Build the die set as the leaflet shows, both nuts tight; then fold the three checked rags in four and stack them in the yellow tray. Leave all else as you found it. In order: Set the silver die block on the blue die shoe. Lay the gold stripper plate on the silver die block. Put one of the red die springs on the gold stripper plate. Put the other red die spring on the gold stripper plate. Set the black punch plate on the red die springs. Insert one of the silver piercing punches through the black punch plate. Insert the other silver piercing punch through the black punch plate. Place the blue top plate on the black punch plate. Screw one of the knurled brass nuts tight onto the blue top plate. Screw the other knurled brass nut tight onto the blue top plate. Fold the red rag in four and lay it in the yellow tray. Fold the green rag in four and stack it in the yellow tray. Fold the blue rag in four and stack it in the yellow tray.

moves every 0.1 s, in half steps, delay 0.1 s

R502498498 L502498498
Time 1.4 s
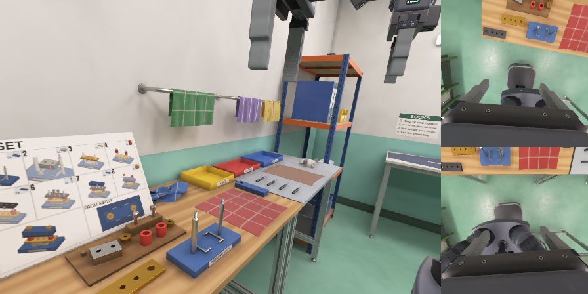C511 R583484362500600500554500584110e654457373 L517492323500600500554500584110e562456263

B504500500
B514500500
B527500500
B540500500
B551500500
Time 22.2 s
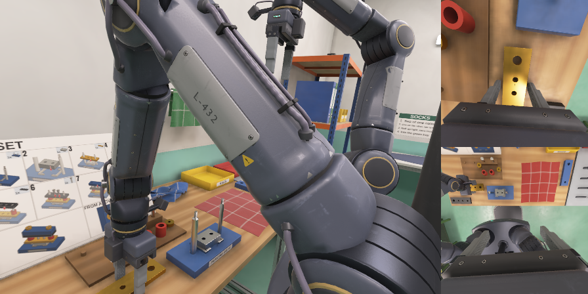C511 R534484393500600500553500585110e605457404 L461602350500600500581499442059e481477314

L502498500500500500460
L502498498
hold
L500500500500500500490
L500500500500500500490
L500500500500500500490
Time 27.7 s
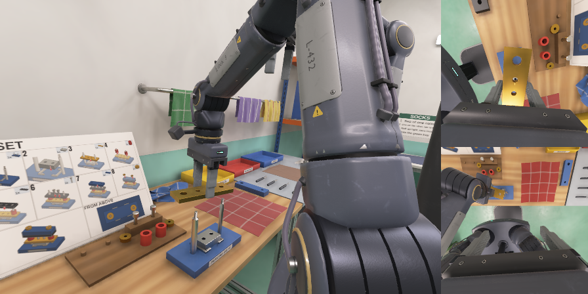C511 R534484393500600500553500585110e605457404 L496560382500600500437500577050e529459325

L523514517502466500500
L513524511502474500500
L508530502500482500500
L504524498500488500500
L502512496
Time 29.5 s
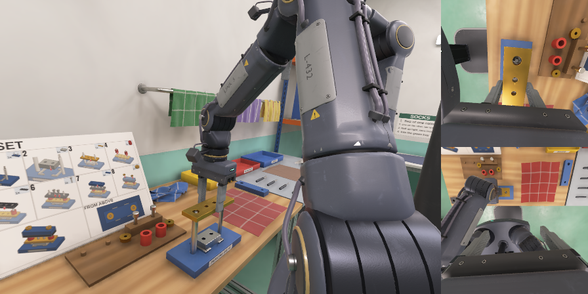C511 R534484393500600500553500585110e605457404 L500571385500600500421500561050e532463334

L500506498
L500506496
L500506498
L500506498
L500506498
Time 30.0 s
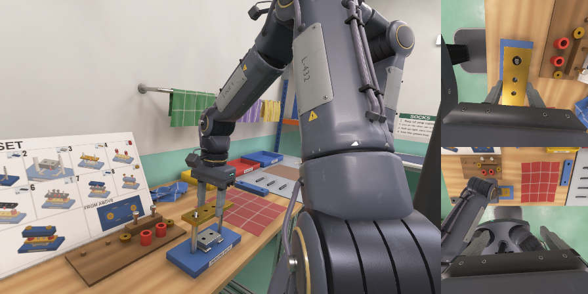C511 R534484393500600500553500585110e605457404 L500575385500600500421500561050e531464336

L500506498
L502506498
L502504498
L500506498
L500506498
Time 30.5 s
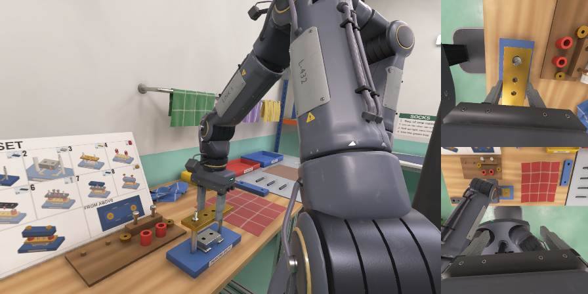C511 R534484393500600500553500585110e605457404 L500577385500600500421500561050e530465337

L500506498
L500506498
L500506498
L500506498
L500506498
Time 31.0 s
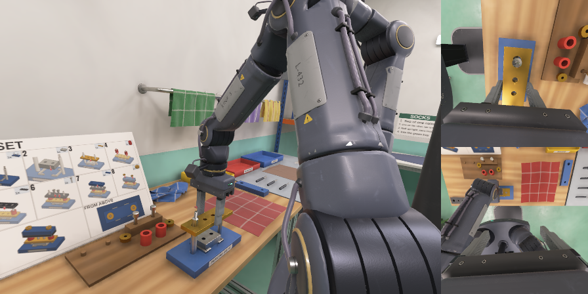C511 R534484393500600500553500585110e605457404 L500581385500600500421500561050e530466339

L500506498
L500506498
L500506498
L500506498
L500506498
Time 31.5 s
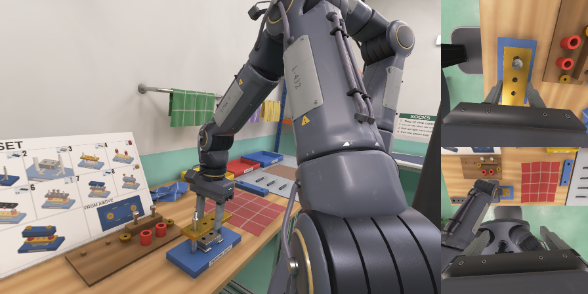C511 R534484393500600500553500585110e605457404 L500584385500600500421500561050e529467341

L500506498
L500506498
L500506498
L500506498
L500506498
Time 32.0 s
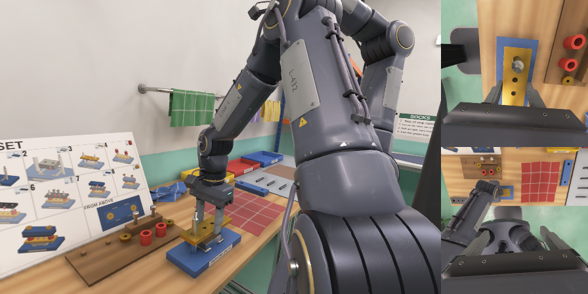C511 R534484393500600500553500585110e605457404 L500587385500600500421500561050e528469343

L500506498
L500506498
L500506498
L500506498
L500506498
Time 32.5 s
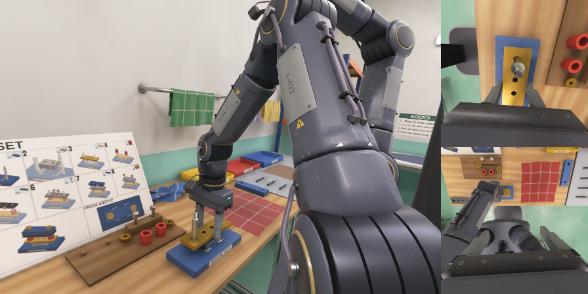C511 R534484393500600500553500585110e605457404 L500590385500600500421500561050e527470345

L500506498
L500504498
L500506498
L500508498
L500496498
